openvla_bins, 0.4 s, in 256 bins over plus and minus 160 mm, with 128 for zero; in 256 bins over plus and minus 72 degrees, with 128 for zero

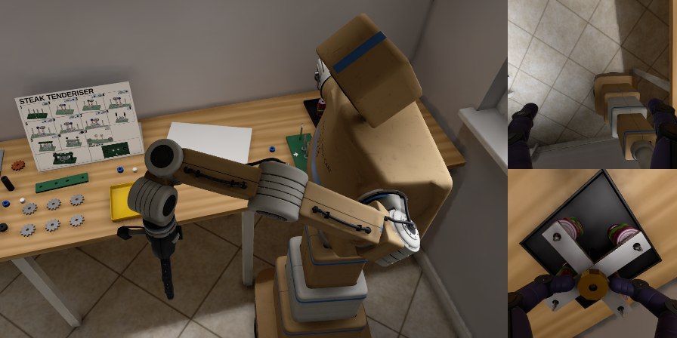R 360 -324 1849, -1 63 78, -90 -34 26, 36, tips 0 -27 130, 0 26 130. L -180 202 928, -1 64 77, -8 -77 63, 126, tips 0 75 146, 0 -74 147. Base. Camera 1336, 1 -64 -77

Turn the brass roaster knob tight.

128 128 128 129 71 59 72 128 128 128 128 128 128 128 128 128 128 128 128 255 128 128 128 128 128 128 128 128 128
